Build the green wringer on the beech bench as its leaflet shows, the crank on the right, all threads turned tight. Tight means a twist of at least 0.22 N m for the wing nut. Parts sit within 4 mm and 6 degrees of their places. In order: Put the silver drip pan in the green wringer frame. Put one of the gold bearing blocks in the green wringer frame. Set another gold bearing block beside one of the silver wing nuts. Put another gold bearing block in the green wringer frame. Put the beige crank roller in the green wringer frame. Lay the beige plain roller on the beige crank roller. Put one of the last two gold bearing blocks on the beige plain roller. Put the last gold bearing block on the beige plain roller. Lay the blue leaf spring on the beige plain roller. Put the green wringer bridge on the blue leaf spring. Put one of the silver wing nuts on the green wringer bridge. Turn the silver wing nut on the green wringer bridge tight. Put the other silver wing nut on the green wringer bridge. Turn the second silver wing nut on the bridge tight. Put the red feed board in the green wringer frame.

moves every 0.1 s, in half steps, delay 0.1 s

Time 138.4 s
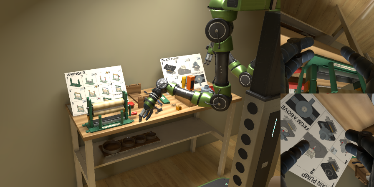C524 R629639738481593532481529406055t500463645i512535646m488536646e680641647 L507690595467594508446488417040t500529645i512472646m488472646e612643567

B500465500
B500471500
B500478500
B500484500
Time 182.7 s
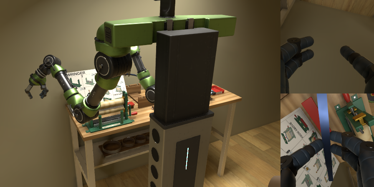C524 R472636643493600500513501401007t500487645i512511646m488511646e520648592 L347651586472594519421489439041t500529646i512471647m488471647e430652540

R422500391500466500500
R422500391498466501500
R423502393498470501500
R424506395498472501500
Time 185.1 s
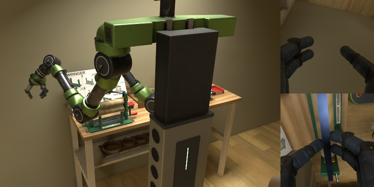C524 R447653609492599492548496412007t500487645i512511646m488511646e520654575 L347651586472594519421489439041t500529646i512471647m488471647e430652540

hold
R503498498
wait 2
R503506498
R503514498
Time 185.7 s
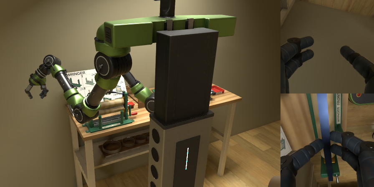C524 R447653609492599492548496412007t500487645i512511646m488511646e520654575 L347651586472594519421489440041t500529646i512471647m488471647e430652540

R503524498
R502528499
R502524499
R502516499
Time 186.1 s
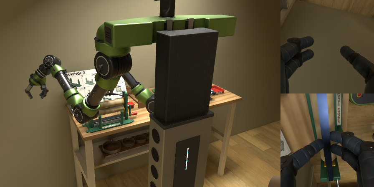C524 R447657609492599492548496412007t500487645i512511646m488511646e523656574 L347651586472594519421489440041t500529646i512471647m488471647e430652540

R503506498501498502500
hold
hold
hold
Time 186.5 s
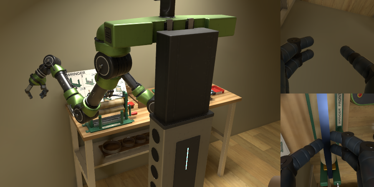C524 R447659609492599492549497413007t500487644i512511646m488511646e524656574 L347651586472594519421489440041t500529646i512471647m488471647e430652540

hold
hold
R503500500
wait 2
R504500499t500504499i500496499m500496499
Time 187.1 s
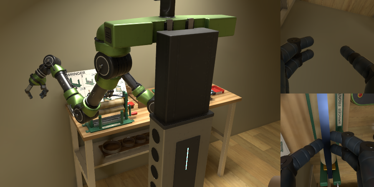C524 R447659609492599492549497413008t500486645i512511646m488511646e524656574 L347651586472594519421489439041t500529646i512471647m488471647e430652540

Rt500499500i500499500m500499500
Rt500498500i500502500m500502500
Rt500497500i500503500m500503500
Rt500497500i500504500m500504500
Rt500495500i500506500m500506500
Ri500506500m500506500
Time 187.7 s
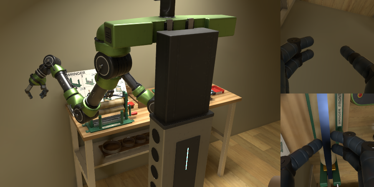C524 R447659609492599492549497413015t500483645i512515646m488514646e524657574 L347651586472594519421489440041t500529646i512471647m488471647e430652540

hold
hold
hold
R502494499t500500501
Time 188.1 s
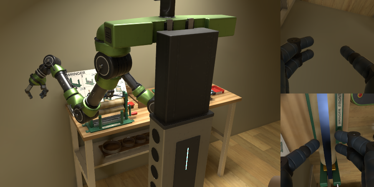C524 R447659609492599492549497413023t500479645i512520646m488520646e524657574 L347651586472594519421489440041t500529646i512471647m488471647e430652540

R502486499
R506470501
R509454506
R523446523501506502500t500491500i500508500m500509500
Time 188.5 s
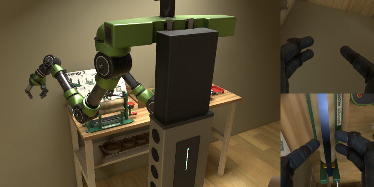C524 R448655609492599492549497413023t500479646i512520646m488520646e522655575 L347651586472594519421489440041t500529646i512471647m488471647e430652540

R545450547503514505500t500483500i500517500m500517500
R567458571507524507500t500480500i500520500m500520500
R581466585511530509500
R590470593512536511500
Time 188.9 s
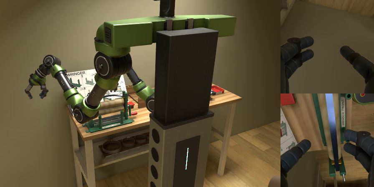C524 R456647619487599496539502408060t500461646i512538647m488538647e523655579 L347651586472594519421489440041t500529646i512471647m488471647e430652540

R591472595512540511500
R592472597512542514500
R589474596510544515500
R592474597510546515500
